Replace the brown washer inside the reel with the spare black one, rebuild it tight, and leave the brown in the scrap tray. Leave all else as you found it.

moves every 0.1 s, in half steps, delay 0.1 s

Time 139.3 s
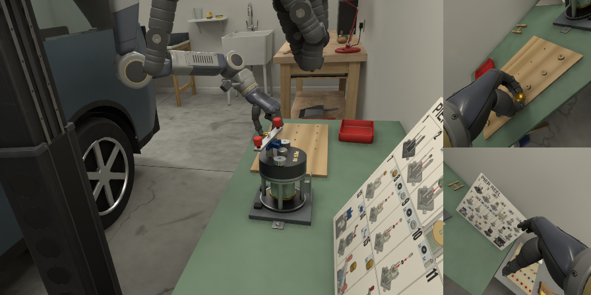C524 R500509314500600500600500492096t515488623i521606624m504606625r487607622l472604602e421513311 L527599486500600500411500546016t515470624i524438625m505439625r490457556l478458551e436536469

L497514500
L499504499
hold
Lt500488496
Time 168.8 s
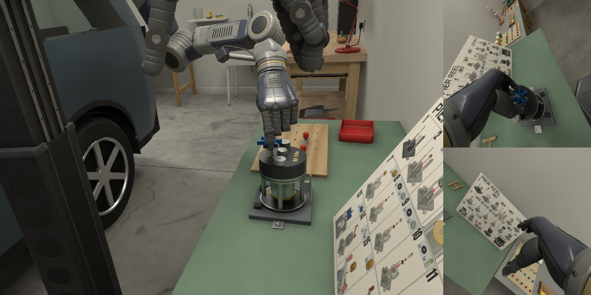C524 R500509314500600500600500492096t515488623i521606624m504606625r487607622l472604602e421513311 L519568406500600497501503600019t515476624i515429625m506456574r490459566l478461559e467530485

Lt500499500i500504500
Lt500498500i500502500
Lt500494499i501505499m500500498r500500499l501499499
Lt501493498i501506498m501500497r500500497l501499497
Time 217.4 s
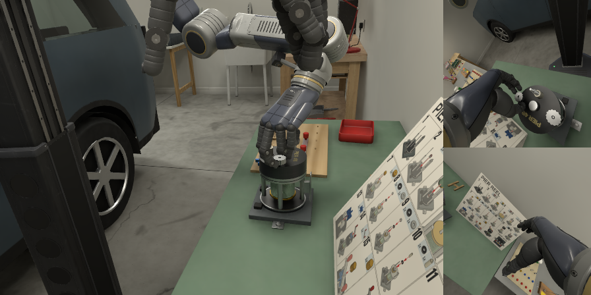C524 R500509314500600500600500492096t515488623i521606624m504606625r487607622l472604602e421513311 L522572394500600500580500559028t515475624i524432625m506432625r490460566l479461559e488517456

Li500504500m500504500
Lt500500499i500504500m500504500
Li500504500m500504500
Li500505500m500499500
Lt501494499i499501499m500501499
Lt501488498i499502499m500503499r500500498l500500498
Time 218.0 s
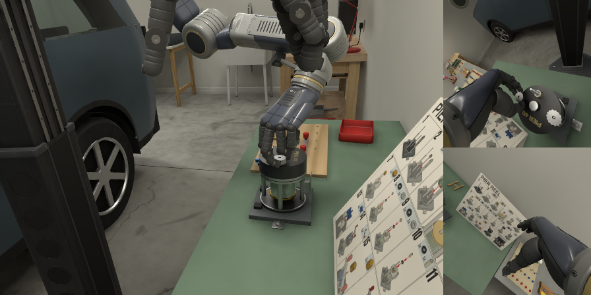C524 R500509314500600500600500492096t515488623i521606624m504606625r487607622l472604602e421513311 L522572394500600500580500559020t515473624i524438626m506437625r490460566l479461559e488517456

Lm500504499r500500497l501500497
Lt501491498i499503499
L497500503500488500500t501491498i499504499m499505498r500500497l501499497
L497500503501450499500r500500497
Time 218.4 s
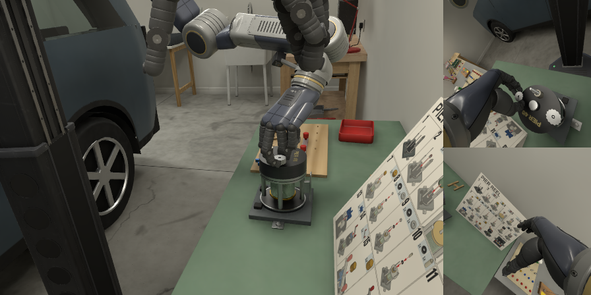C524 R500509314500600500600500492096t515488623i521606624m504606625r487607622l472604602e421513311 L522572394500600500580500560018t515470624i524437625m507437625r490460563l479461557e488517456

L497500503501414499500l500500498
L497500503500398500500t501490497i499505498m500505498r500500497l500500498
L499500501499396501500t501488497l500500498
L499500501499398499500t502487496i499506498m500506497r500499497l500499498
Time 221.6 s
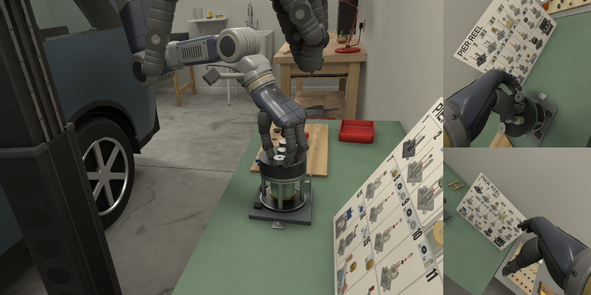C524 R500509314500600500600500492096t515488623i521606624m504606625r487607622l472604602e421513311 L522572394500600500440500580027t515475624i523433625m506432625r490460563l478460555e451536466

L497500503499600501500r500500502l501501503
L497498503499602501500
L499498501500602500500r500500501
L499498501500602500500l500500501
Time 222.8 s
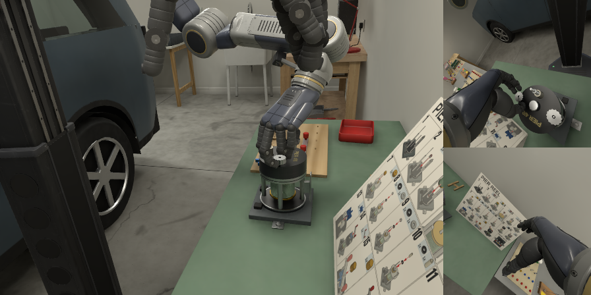C524 R500509314500600500600500492096t515488623i521606624m504606625r487607622l472604602e421513311 L522572394500600500581500559028t515475624i523432625m506432625r490460566l479461559e489517455

hold
Lt500496500m500504500
Lt500496500i500503500m500504500
Lt500501500m500504500
Li500503501m500499500
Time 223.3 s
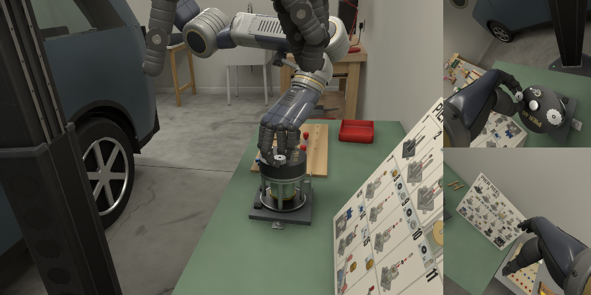C524 R500509314500600500600500492096t515488623i521606624m504606625r487607622l472604602e421513311 L522572394500600500581500559020t515471624i524436625m506437625r490460566l479461559e489517455

Li500503501m500499500
Li500504500
Lt500496499i500501499m500503499
Lt501492498i499503498m500505498r500500498l500499498
L497500503500474500500t501493499i499502499m500504499r500500497l501500497
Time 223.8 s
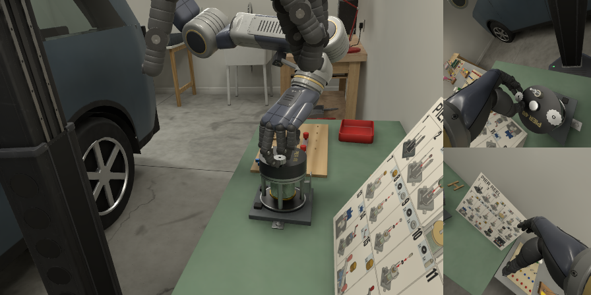C524 R500509314500600500600500492096t515488623i521606624m504606625r487607622l472604602e421513311 L522572394500600500581500559020t515471624i524437625m506437625r490460566l479461559e489517455

L497498503500432500500i499503499l501500497
L497498503499404499500t501493499i500504499m500504499r500500497l501500498
L497498503499398499500t501491498r500500497l500500498
L497498503500398500500t501490497i499505498m500505498l500500498
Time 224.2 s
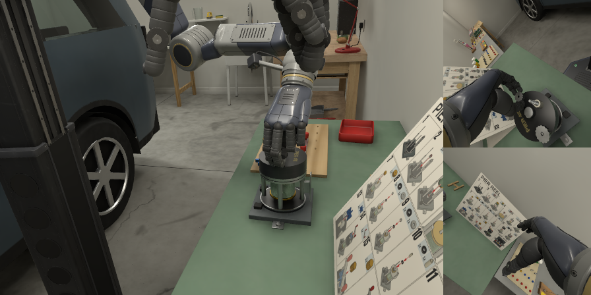C524 R500509314500600500600500492096t515488623i521606624m504606625r487607622l472604602e421513311 L522572394500600500540500592018t515470624i524437625m506437625r490460562l479461556e478525462

L499500501500396500500t502489497m500506498r500500497l500500498
L499500501500398500500t502488496i499506498m499507497l500499498
L499498501500400500500r500499497l500499498
L497498500500402500500l500499498
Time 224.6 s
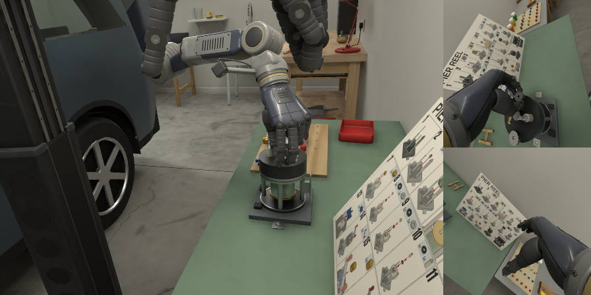C524 R500509314500600500600500492096t515488623i521606624m504606625r487607622l472604602e421513311 L522572394500600500465500594017t515469624i524438625m506437625r491460559l479460553e459534467

L497498500500404500500t502489497e455508489
L499500501500402500500r499499499l500499499e467504476
L499500501500402500500e485500465
L497500500501402499500
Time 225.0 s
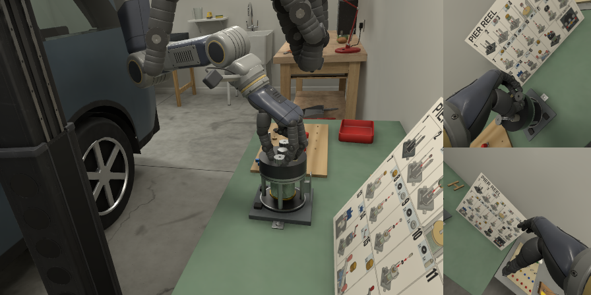C524 R500509314500600500600500492096t515488623i521606624m504606625r487607622l472604602e421513311 L522572394499600500411500546016t516469624i524438625m505438625r490459557l478459552e448536465

L497500500501398499500t500488497r500499499l500499499
L499500501500396500500
L499498501500396500500
L499498501501412501500
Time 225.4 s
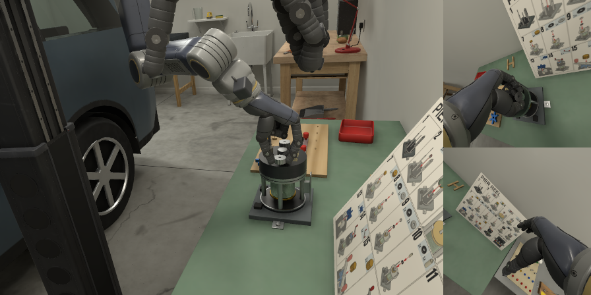C524 R500509314500600500600500492096t515488623i521606624m504606625r487607622l472604602e421513311 L522572394500600499404500472016t515469624i524438625m505438625r490458556l478458551e452534455

L499498501501452501500
hold
hold
Lt502491498i499503499m501503499r500499499
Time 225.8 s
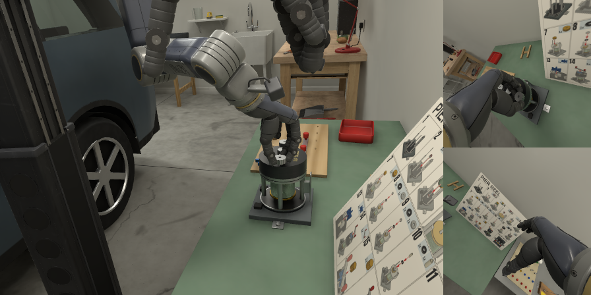C524 R500509314500600500600500492096t515488623i521606624m504606625r487607622l472604602e421513311 L522572394500600499417500445016t514469624i524438625m505438625r490458556l478458551e456530445

Lt502492498
L499498501500494500500
L499498501500482500500
L499496501500474500500
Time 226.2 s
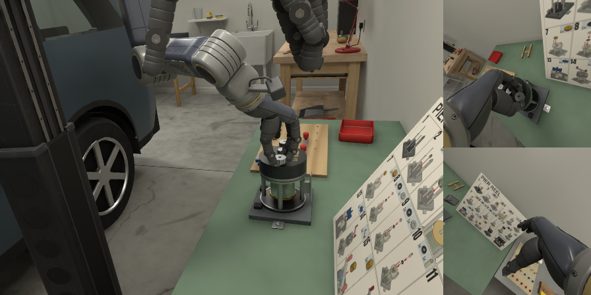C524 R500509314500600500600500492096t515488623i521606624m504606625r487607622l472604602e421513311 L522572394500600500419500442017t515470624i524438625m506438625r490457555l478458550e457530445

L499492501500472500500
L499488501500476500500
L497484503
L498478504
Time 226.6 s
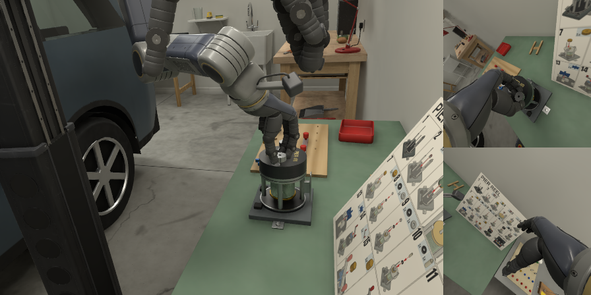C524 R500509314500600500600500492096t515488623i521606624m504606625r487607622l472604602e421513311 L522570394500600500431500428017t515470624i524438625m506438625r490457555l478458550e459528440

L500472503
L499464501
L497460503
L502456511500502500500
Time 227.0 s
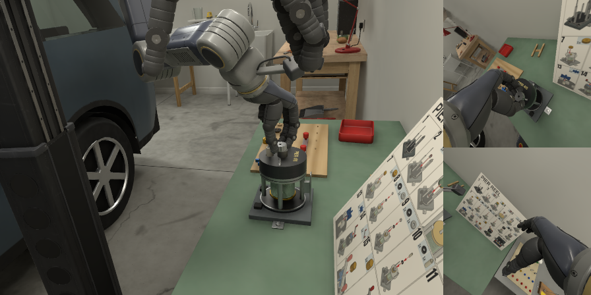C524 R500509314500600500600500492096t515488623i521606624m504606625r487607622l472604602e421513311 L522564394500600500431500428017t515470624i524437625m506438625r490457555l478458550e460527439

L514456530500510500500
L527464554500518500500
L540480577500526500500
L547496590500530500500
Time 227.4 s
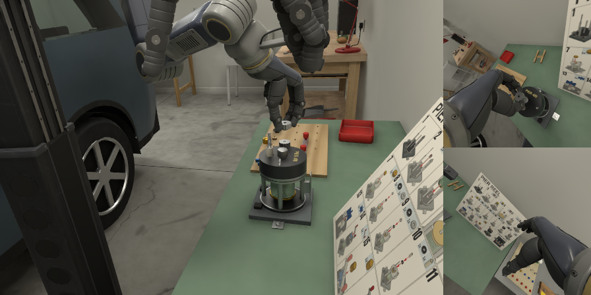C524 R500509314500600500600500492096t515488623i521606624m504606625r487607622l472604602e421513311 L527555402500600500424500435017t515470624i524437625m506438625r490457555l478458550e460528442

L546508596500530500500t501489497i499505499m500505498
L543516596501532499500t501488496
L538522595501532499500t501487496i499506499m500506498
L531524596501532499500
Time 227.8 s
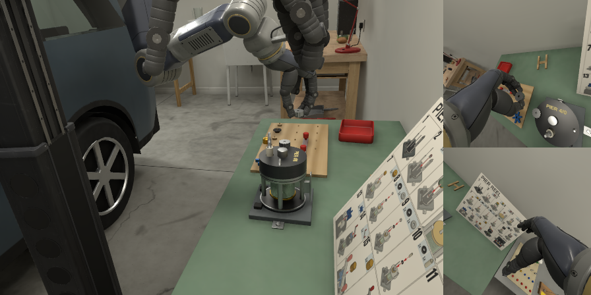C524 R500509314500600500600500492096t515488623i521606624m504606625r487607622l472604602e421513311 L537558422500600500411500455017t515469624i524437625m506438625r490457555l478458550e456533455

L526528598499534499500i498507498
L521532600499536499500
L515534600501534499500
L511538598501534499500
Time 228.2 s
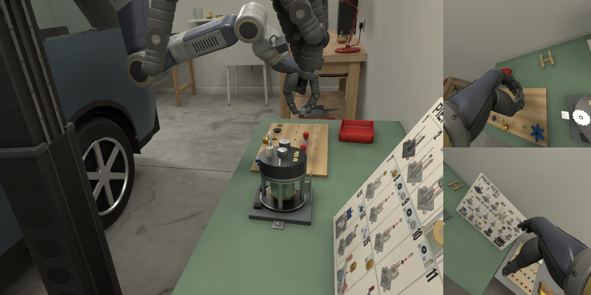C524 R500509314500600500600500492096t515488623i521606624m504606625r487607622l472604602e421513311 L543566446500600500402500482017t515469624i524437625m507438625r490457555l478458550e446536466

L507542597500534500500
L501546596500534500500
L497552592501532499500
L494558586500530497500
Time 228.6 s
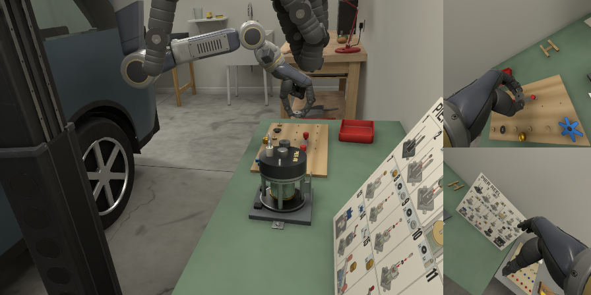C524 R500509314500600500600500492096t515488623i521606624m504606625r487607622l472604602e421513311 L545574464499600500400499504017t515469624i524437625m507438625r490457555l478458550e443536468

L495564578500530500500
L495564563500526500500
L497562541501522499500
L498556521501516499500
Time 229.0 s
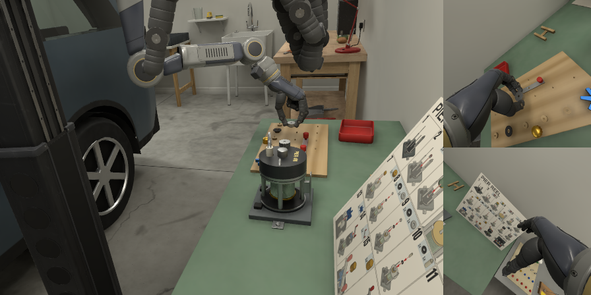C524 R500509314500600500600500492096t515488623i521606624m504606625r487607622l472604602e421513311 L544588479500600500403500523017t515469624i524437625m507438625r490457555l478458550e445536468

L497546508
L498536504t500492498i499505498m500505498
L497530500t500493498
L497524500
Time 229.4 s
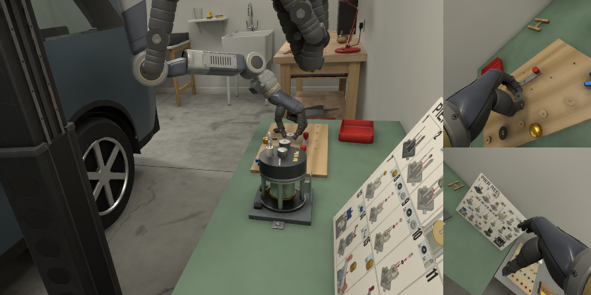C524 R500509314500600500600500492096t515488623i521606624m504606625r487607622l472604602e421513311 L544598481500600500404500529017t515469624i524437625m507438625r490457555l478458550e447536468

L499518501i499504499
L499512501
hold
hold
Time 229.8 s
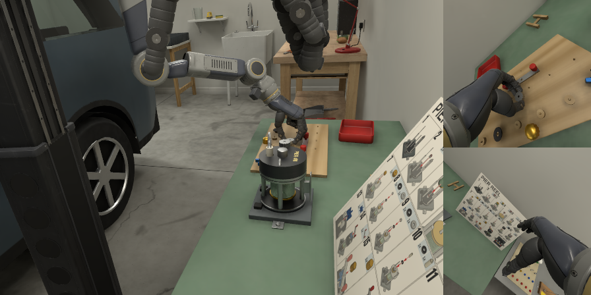C524 R500509314500600500600500492096t515488623i521606624m504606625r487607622l472604602e421513311 L544602481500600500404500528017t515470624i524437625m507438625r490457555l478458550e448536468

Lt501493498i499503499m500503499
Lt500497500i500501500m500501500
Lt500501500i500499500m500499500
Lt500502500i500498500m500498500
L499494501t500503500i500497500m500497500
L499482501t500503500i500497500m500496500
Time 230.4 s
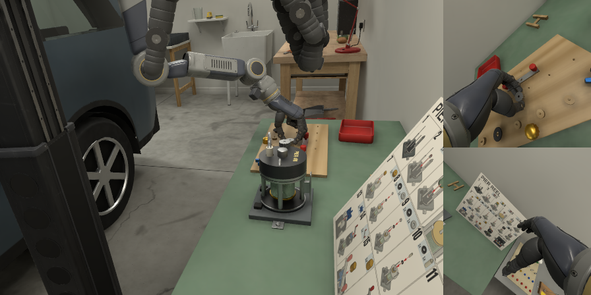C524 R500509314500600500600500492096t515488623i521606624m504606625r487607622l472604602e421513311 L544602481500600500404500528020t515471624i524436625m506437625r490457555l478458550e448536468

L499464501
L497448500500502500500i500498500m500497500r500502504l500502504
L494430487500512500500t500501500i500498500r500501503l501503504
L492416470500520500500r500502507l500501504
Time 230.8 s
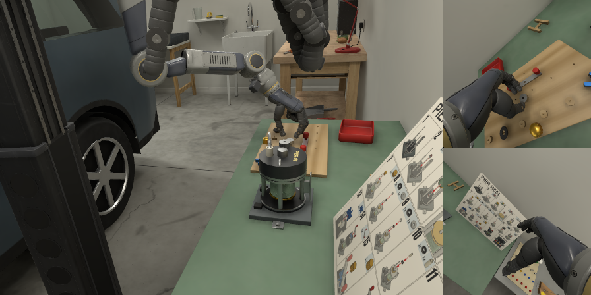C524 R500509314500600500600500492096t515488623i521606624m504606625r487607622l472604602e421513311 L544595481500600500404500529026t515474624i524433625m506433625r490458556l478458551e447536468

L488418451500526500500m500499500r500501504l500500502
L485426436499530501500l500500502
L481434425499532501500r500500502
L480440418500532500500r500500502l500500502
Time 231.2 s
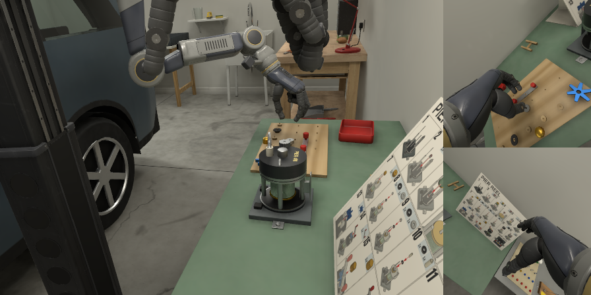C524 R500509314500600500600500492096t515488623i521606624m504606625r487607622l472604602e421513311 L541578471500600500411500546028t515475624i524431625m507431625r490460562l478460555e446536468

L477448415500534500500r500500502
L476454411499534501500r500500502l500500502
L476460408499534501500r500500502
L478464407497534500500l501500501
